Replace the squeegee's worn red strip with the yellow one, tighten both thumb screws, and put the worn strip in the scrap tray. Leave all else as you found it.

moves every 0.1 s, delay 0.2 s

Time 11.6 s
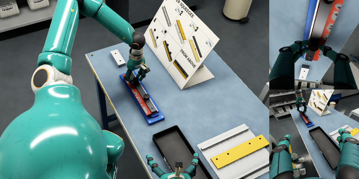C551 R532719358503545589600498497126t500425646i512574647m488574647e510752264 L503763481500600500411500455028t500523646i512478647m488477647e444659484

hold
L500500500500500500500
Lt500496500i500505500m500504500
L500500500500499500500t500495500i500506500m500505500
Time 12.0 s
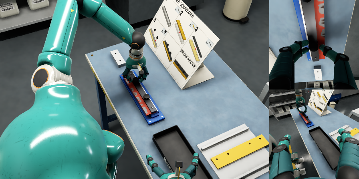C551 R532720358503545589600498497126t500425646i512574647m488574647e510752264 L503763481500600500404500472028t500523646i512478647m488477647e444659484

L500500500500498500500t500495500i500506500m500505500
L500500500500496500500t500499500i500501500m500505500
L500500500500495500500m500505500
L500501500500491500500t500498499i500503499m500501500
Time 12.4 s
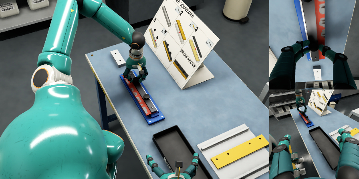C551 R532720358503545589600498497126t500425646i512574647m488574647e510752264 L503763481500600500405500469021t500520646i512481647m488482647e444659484

L500501500500483500500t500493498i500506498m500503499
L499500500501468500500t500489496i500509497m500506497
L500500500501453500500t500487496i500510497m500508497
L500500500500446500500t500492497i500508498m500505498
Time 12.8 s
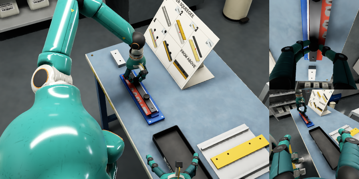C551 R532720358503545589600499497126t500425646i512574647m488574647e510752264 L503763480500600500418500443019t500519646i512482647m488483647e444658483

L500499500500445499500t500491497m500506498
L500500500501445499500t500490496i500509497
L500500500501445500500t500488496i500510497m500507498
L500500500501445500500
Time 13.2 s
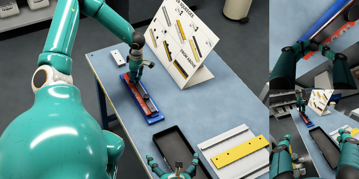C551 R532720358503545589600498497126t500425646i512574647m488574647e510752264 L503763480500600500486500401019t500519645i512482647m488483646e445657483

L500500501501445500500e502497500
L500499501500445500500m500507497
L500500501500445500500
L500500501501445500500
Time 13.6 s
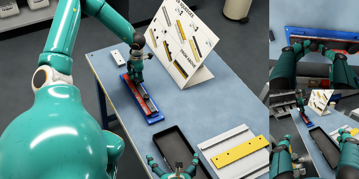C551 R532719358503545589600498497126t500425646i512574647m488574647e509752264 L503763480500600500564500423018t500519646i512483647m488484646e447655482

L500500501501445500500
L500500501501444500500
L500499502501444500500e505494496
L499499502501445500500
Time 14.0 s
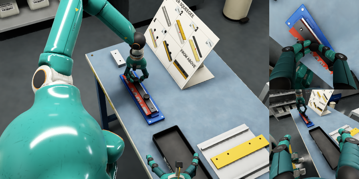C551 R532720358503545589600499497126t500425646i512574647m488574647e509752264 L504763480500600500600500497018t500519646i512483647m488484646e450652480

L499500502501445500500
L499500502501445500500
L499499502501445500500
L498499502501445500500e507493494
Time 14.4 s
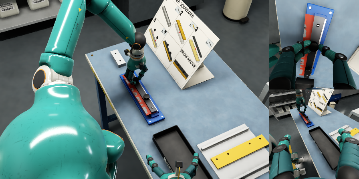C551 R532720358503545589600498497126t500425646i512574647m488574647e509752264 L504763480500600500569500572018t500519646i512483647m488484646e454649477

L498499502500445500500e503497497
L498499501500445499500e500497498
L498499501501445500500e501499499
L498499501501445500500e498501501
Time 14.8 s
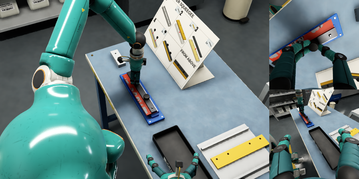C551 R532719358503545589600498497126t500425646i512574647m488574647e509752264 L504763481500600500503500600018t500518646i512482647m488483646e456647475

L498499501501444500500e502498498
L499499500501444500500
L499499500501449500500
L499499501500469500500
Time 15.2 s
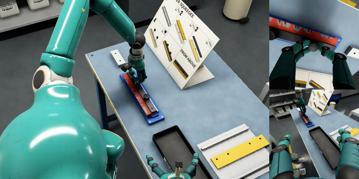C551 R532719358503545589600498497126t500425646i512574647m488574647e509752264 L503763481500600500427500568018t500517646i512481647m488483646e456646475

L500499501500489500500
hold
hold
L500500500500500500500
